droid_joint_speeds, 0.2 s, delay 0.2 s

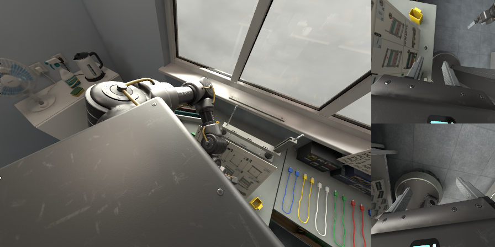R joints 14 48 -117 81 7 -31 149, 61 -401 654, -1 0 -100, -71 -71 1, 110. L joints 62 20 -120 126 -30 -52 -93, 267 15 936, 11 -49 -87, -97 -23 0, 48. Torso joints 925. Base. Head 55 57. Camera 91 58 1608, 32 45 -83, 82 -58 0

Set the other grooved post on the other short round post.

[0.00, 0.00, 0.00, 0.00, 0.00, 0.00, 0.00, 0.00, 0.00, 0.00, 0.00, 0.00, 0.00, 0.00, 0.00, 0.56, 0.000, 0.000, 0.000, 0.48, 0.00, 0.00]
